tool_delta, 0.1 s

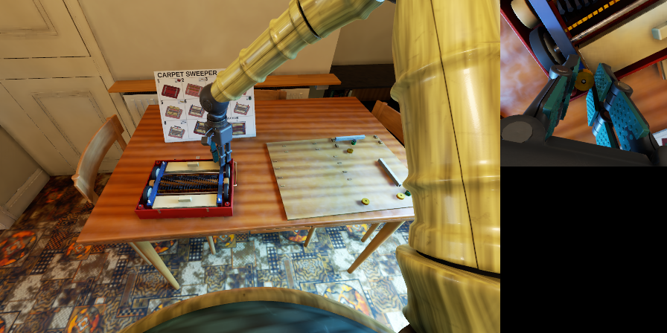R -105 518 575, 0 100 0, -73 0 68, 21. Base. Head -8 44. Camera 1372, 0 70 71, 100 0 0

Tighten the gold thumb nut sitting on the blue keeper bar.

R500500500500500500510
